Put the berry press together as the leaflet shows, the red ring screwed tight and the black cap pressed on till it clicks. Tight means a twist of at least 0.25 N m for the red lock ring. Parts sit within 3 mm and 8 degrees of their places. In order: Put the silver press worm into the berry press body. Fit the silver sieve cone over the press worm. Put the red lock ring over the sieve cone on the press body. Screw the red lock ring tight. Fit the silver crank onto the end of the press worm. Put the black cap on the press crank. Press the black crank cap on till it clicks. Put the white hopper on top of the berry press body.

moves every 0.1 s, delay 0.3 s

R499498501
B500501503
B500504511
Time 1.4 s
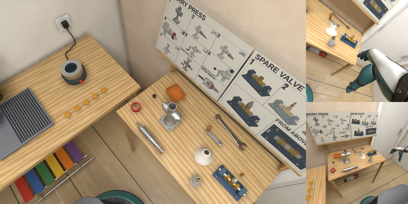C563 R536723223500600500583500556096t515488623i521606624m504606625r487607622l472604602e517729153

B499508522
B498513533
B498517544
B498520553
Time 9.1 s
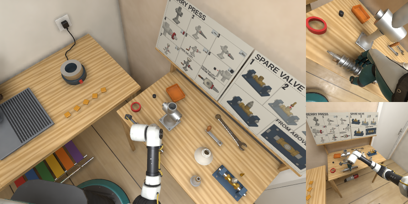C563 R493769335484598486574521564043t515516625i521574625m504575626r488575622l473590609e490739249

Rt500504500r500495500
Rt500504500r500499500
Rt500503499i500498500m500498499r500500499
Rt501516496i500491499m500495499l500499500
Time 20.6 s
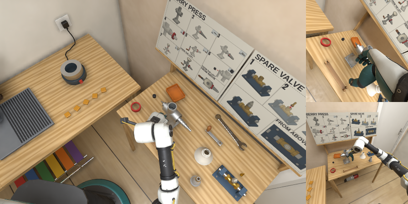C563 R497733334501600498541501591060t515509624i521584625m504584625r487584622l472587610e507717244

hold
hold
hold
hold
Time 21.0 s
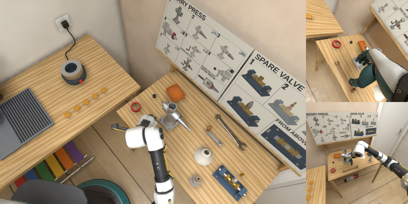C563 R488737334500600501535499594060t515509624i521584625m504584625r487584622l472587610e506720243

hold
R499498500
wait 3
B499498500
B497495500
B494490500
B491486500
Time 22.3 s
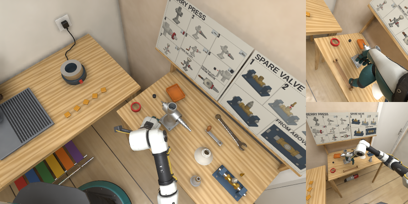C563 R493737330500600500535500594060t515509624i521584625m504584625r487584622l472587610e509720239

B480469501
B479466500
B477464500
B476462501
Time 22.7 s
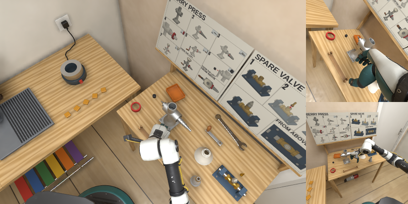C563 R503736321500600500534500594060t515509624i521584625m504584625r487584622l472587610e519720231

B476463501
B476462500
B476462500
B476464501
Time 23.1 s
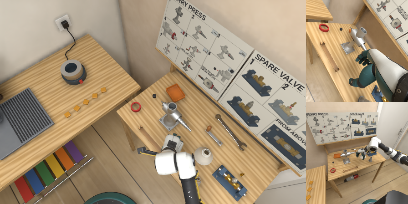C563 R516736308500600501534500594060t515509624i521584625m504584625r487584622l472587610e532720219

B477464501
B478466500
B480468500
B482471500
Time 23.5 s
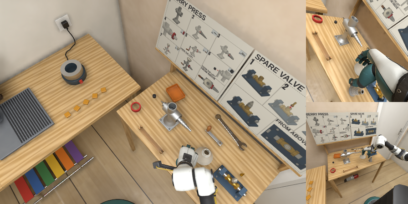C563 R530737296500600501534500594060t515509624i521584625m504584625r487584622l472587610e546720206

B484475500
B486479501
B488482501
B491486500
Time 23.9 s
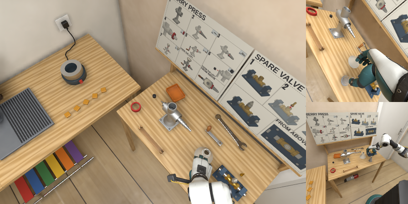C563 R542736285500600501534499594060t515509624i521584625m504584625r487584622l472587610e559720196

B494491500
B497495500
hold
hold
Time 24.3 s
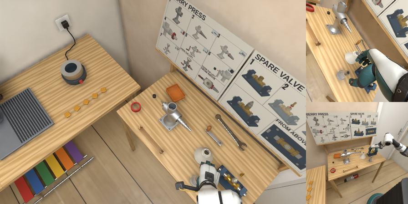C563 R548736279500600501534499594060t515509624i521584625m504584625r487584622l472587610e566721189

hold
hold
hold
hold
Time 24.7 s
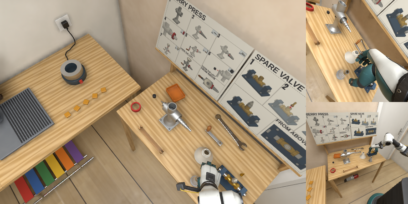C563 R549736279500600501534499594060t515509624i521584625m504584625r487584622l472587610e567721188

hold
hold
R497514501
R496529502500499500500
R496536501
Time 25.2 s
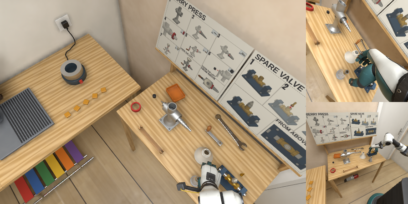C563 R549736279500600500534500594060t515509624i521584625m504584625r487584622l472587610e567720188

R497533501
R498528501
R498521500
R498518500
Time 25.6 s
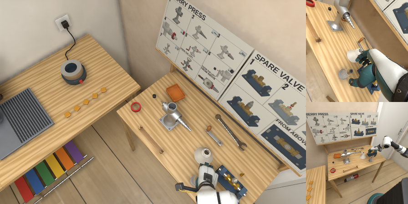C563 R548746280500600500533500594060t515509624i521584625m504584625r487585622l472587610e565725186

R498518500
R499518500
R499516499
R499510499
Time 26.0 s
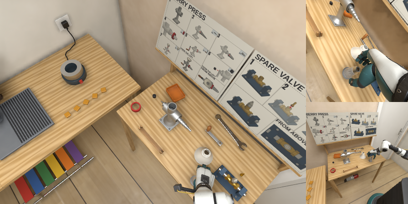C563 R548757280500600500533500594060t515509624i521584625m504584625r487585622l472587610e562730183

hold
hold
hold
Rt500507500i500494500m500495500r500495500l500496500
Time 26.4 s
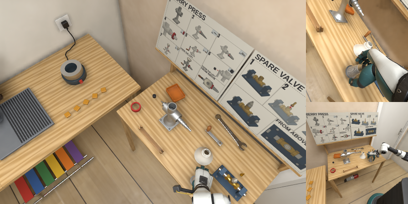C563 R548764280500600500533500594060t515509624i521584625m504584625r487585622l472587610e559733181

hold
Ri500495500m500495500r500495500
Rt500504500i500495500m500495500r500495500l500497499
Rt500504500i500495500m500495500r500495500
Rm500495500r500494500l500496500
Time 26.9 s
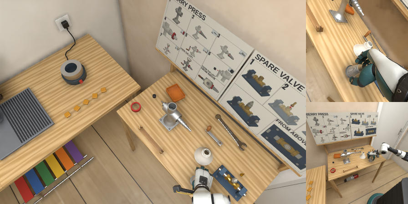C563 R548764280500600500533500594050t515515624i521579625m504580625r487580622l472583610e559733181

Rt500504500i500496500m500495500r500494500l500494500
Rt500504500i500496500m500496500r500494500
Rt500504500i500496500m500496500r500494500l500495500
Rt500504500i500496500m500496500r500494500l500495500
